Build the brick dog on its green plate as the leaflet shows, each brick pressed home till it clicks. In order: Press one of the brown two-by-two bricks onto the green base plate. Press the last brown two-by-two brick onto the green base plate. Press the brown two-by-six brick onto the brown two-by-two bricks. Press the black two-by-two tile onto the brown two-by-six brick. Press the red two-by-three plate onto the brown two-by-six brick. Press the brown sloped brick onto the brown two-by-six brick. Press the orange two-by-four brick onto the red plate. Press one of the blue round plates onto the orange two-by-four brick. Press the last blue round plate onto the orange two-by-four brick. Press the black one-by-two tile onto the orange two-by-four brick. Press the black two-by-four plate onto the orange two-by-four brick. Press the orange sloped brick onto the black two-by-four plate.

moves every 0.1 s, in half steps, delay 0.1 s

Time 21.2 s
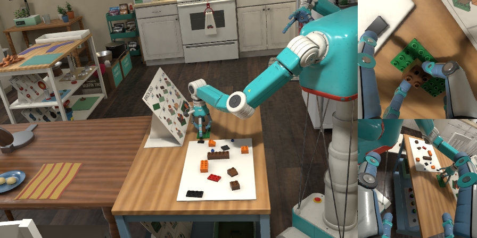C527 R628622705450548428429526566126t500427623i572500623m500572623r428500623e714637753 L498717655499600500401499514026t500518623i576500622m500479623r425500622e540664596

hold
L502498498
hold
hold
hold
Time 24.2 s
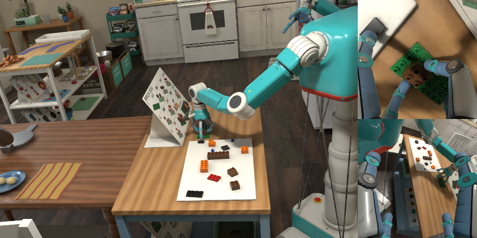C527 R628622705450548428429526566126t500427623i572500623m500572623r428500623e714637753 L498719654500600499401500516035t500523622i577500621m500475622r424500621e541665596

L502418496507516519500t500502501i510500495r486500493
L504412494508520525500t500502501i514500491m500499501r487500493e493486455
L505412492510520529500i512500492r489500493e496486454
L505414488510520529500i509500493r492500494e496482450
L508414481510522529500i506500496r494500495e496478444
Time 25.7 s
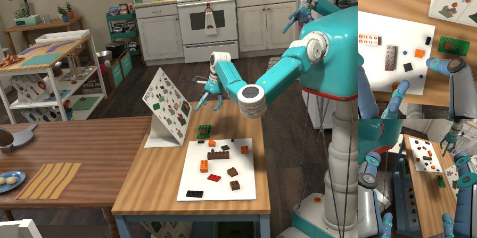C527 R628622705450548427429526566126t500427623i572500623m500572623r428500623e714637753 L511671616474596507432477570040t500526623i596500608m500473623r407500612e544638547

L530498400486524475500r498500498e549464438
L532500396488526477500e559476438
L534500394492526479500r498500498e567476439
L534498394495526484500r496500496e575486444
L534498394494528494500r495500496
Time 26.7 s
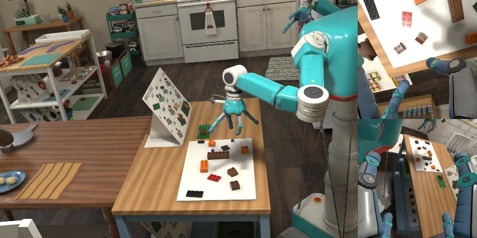C527 R628622705450548428429526566126t500427623i572500623m500572623r428500623e714637753 L529673560489599494472503596040t500526623i596500608m500473623r404500609e586632518

L528558422480514523500e615574515
L525578436482506525500e611594539
L517590459486502521500e593582545
L512596477489500517500e569558541
L505582490491500511500e540538531
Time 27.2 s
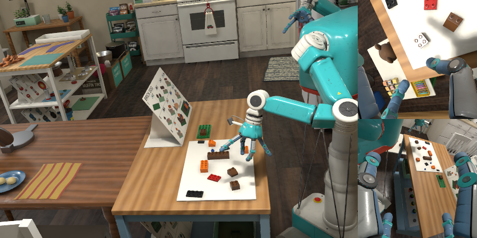C527 R629622705450548428429526566126t500427623i572500623m500572623r428500623e714637753 L535692542468593481479513597040t500526623i596500608m500473623r404500609e615651523

L502564498e520530524
L500534500
hold
hold
hold
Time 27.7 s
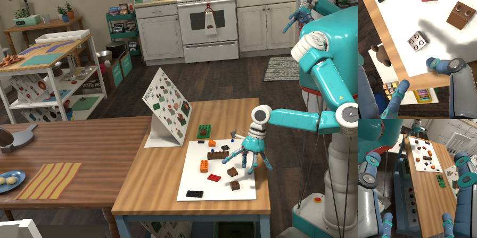C527 R628622705450548428429526566126t500427623i572500623m500572623r428500623e714637753 L535704542465591478479515597040t500526623i596500608m500473623r404500609e621657528

L480510498507502490500t500502500m500498500
L458522497516504481500
L448528498518504477500
L452530498518504477500
L462536499518504479500
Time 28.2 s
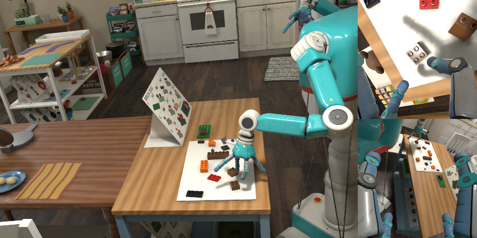C527 R628622705450548428429526566126t500427623i572500623m500572623r428500623e714637753 L527709542477597489483507598044t500528623i596500608m500471623r404500609e610657526

L474542498516504481500
L488540499509502489500
L496532500
L500518500
hold
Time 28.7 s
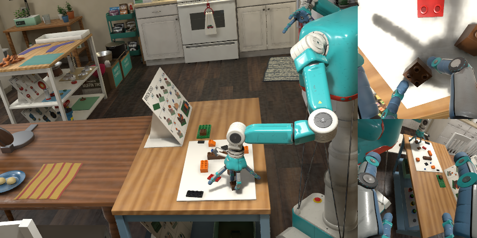C527 R629622705450548428429526566126t500427623i572500623m500572623r428500623e714637753 L522719542488599498485500599044t500528623i596500608m500471623r404500609e599660528

hold
hold
L502496498t500496500m500505500
hold
Lt500496500m500505500
Lt500496500m500506500
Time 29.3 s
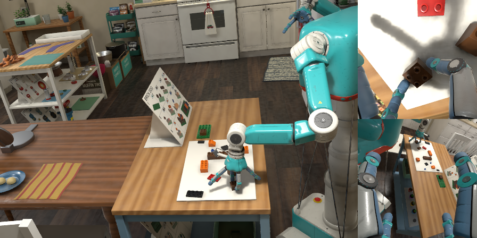C527 R628622705450548428429526566126t500427623i572500623m500572623r428500623e714637753 L522719541488599498485500599038t500526623i596500608m500474623r404500609e599660528

Lt500496500m500506500
Lt500496500m500506500
Lt500496500m500506499
Lt500494497i499500501m500511495r501500500
Lt500487493i497500503m500520489r503500502
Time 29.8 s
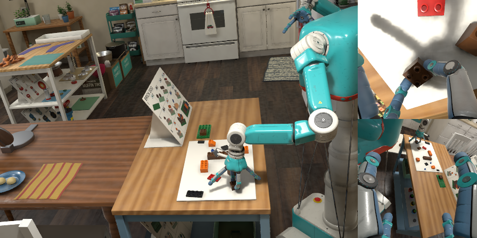C527 R629622705450548428429526566126t500427623i572500623m500572623r428500623e714637753 L522719541488599498485500599029t500521623i596500608m500480624r404500609e599660528

Lt500481490i495500504m500528483r505500504
Lt500482490i495500504m500526484r505500504
Lt500482490i495500504r504500503
L500494500i495500504r503500502
L500478500t500482491i494500504e502498498
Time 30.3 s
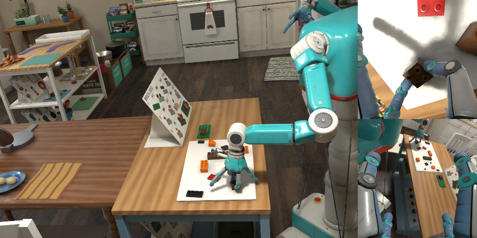C527 R628622705450548428429526566126t500427623i572500623m500572623r428500623e714637753 L522719541488599498485500599026t500520622i590500613m500481623r414500617e599660528

L500456500e502492494
L502434504496502504500i494500504r499500499
L499418512493504510500i494500503
L495418538493504510500
L489426565495506508500i494500503r497500498
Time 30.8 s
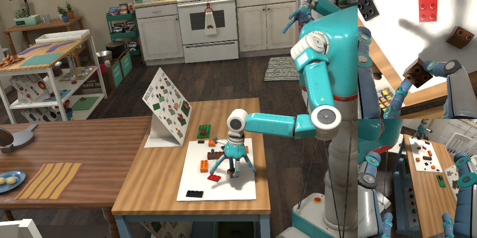C527 R629622705450548428429526566126t500427623i572500623m500572623r428500623e714637753 L522704544483598495487503599026t500520622i582500619m500481623r419500620e600656525

L483446585498508504500e451504508
L483466595500508502500e440514519
L484478601502508500500i497500502e434518527
L484486601502508500500e428502522
L482492603504508502500e426492520
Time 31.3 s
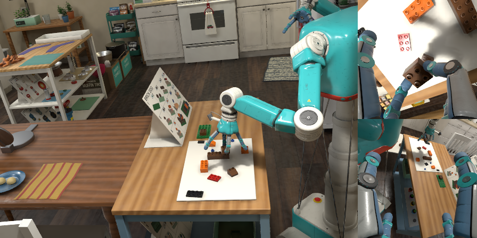C527 R628622705450548428429526566126t500427623i572500623m500572623r428500623e714637753 L518693568480598495494504600026t500520622i577500621m500481623r418500620e587657528

L482496603506508504500
L484496603506508506500
L486496603505508508500
L484498603507508513500
L484498603509510515500e458528555
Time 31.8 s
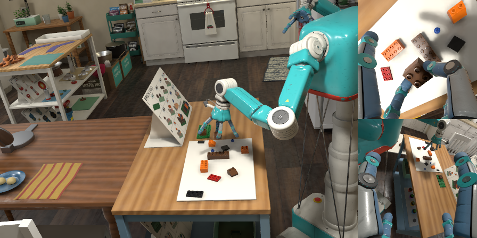C527 R628622705450548428429526566126t500427623i572500623m500572623r428500623e714637753 L513693597475597501501500600026t500520622i576500622m500481623r418500619e568658537

L486498603513510517500
L486498601513510519500
L486498601513510519500
L484498603515510517500e475528562
L484498603513508509500e472526572
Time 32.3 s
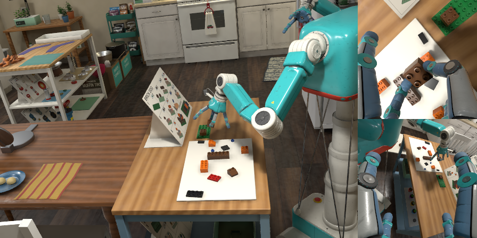C527 R628622705450548428429526566126t500427623i572500623m500572623r428500623e714637753 L508693625460591514511490599026t500520622i575500622m500481623r418500619e557664553

L484498601508508501500e461518583
L484502603499510488500e443494592
L484510603492508479500e432474599
L480518599488504475500e436462603
L483532591486500473500e455472613
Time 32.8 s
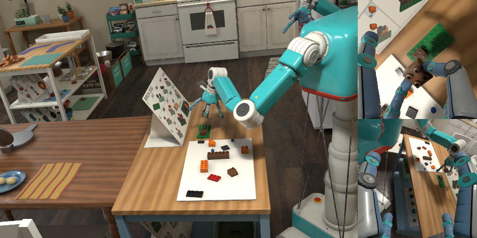C527 R628622705450548428429526566126t500427623i572500623m500572623r428500623e714637753 L504696654469593516517489598026t500520622i575500622m500481623r418500619e544665576

L486548575484500473500e480490609
L492564558484500477500
L496564530489500485500
L499556510494500494500
L502540500
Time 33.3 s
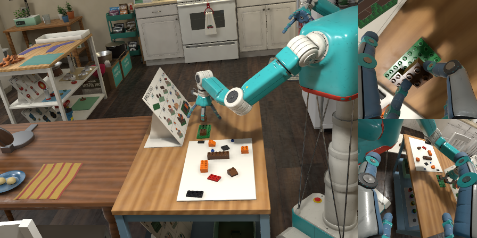C527 R628622706450548428429526566126t500427623i572500623m500572623r428500623e714637753 L501711669488599504516498599026t500520622i575500622m500481623r417500619e539662602

L502526498
L500516498
L500508498
L500502498
hold
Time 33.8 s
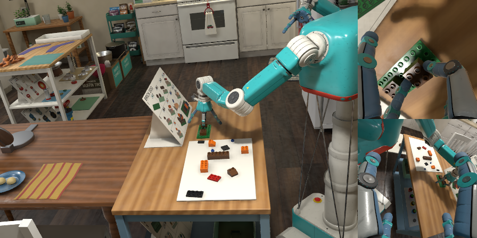C527 R628622705450548428429526566126t500427623i572500623m500572623r428500623e714637753 L501717669488599503516498599026t500520622i575500622m500481623r417500619e540664603

hold
Lt500479488m500530481
L502500500498500500500t500474483m500536473
L502502502t500473482m500537472
L500502502498500498500
L500504500m500537471
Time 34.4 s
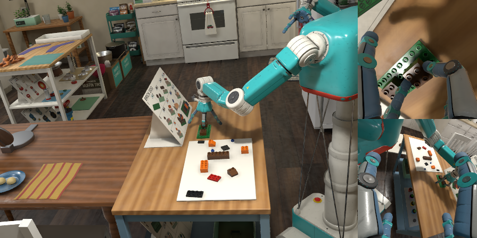C527 R628622705450548428429526566126t500427623i572500623m500572623r428500623e714637753 L501718669489599502516499599025t500519622i575500622m500481623r417500619e540664604

L500516498t500474483
L500526498
L500524498
L502520498
L502520498
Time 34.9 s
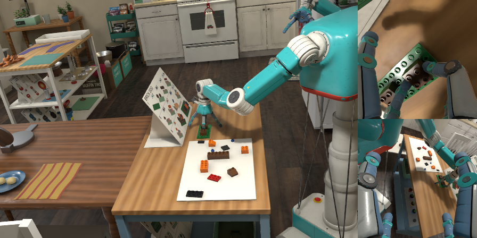C527 R629622705450548428429526566126t500427623i572500623m500572623r428500623e714637753 L501721670489599502516499599025t500519621i575500622m500481622r417500619e541664605

L502522498
hold
L500522496
hold
hold
L500502498t500487493m500522489r499500499
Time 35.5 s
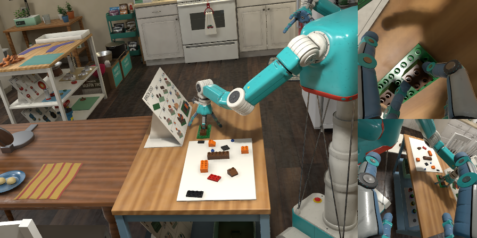C527 R629622705450548428429526566126t500427623i572500623m500572623r428500623e714637753 L501722670488599503516499599025t500518621i575500622m500480622r417500619e541664605

Lt500501500m500501500r499500500
L500506498t500501500m500499500
Lt500502500m500498500r499500499
Lt500502500m500498500
L502498498m500498500r501500501
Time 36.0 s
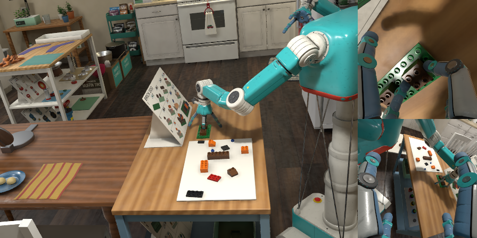C527 R629622705450548428429526566126t500427623i572500623m500572623r428500623e714637753 L501722670489599502516500599029t500521621i575500622m500479622r417500619e541664605

L502480498r499500500
L500460496502500502500t500501500m500498500
L503442490509502511500
L508438481517502519500t500501501i509500495m500498501r495500496
L511448465522500526500t500502501i512500493m500497501r495500497e511512415
